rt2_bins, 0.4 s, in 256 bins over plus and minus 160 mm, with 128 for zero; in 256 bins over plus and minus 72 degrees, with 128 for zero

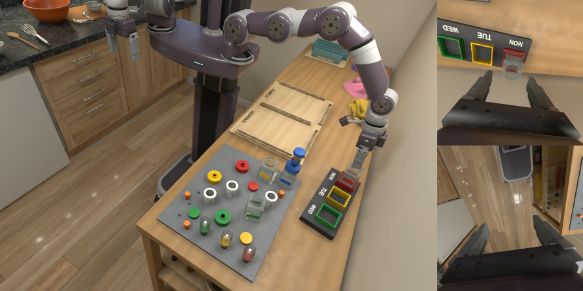R 325 -126 1196, 0 0 -100, 0 100 0, 94. L 120 746 1027, 2 17 -99, -99 11 0, 74. Base. Camera 940 590 1641, -65 -31 -69, -52 85 10

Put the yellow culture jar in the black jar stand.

0 128 128 128 128 128 128 0 166 59 180 128 128 131 56 128 128 128
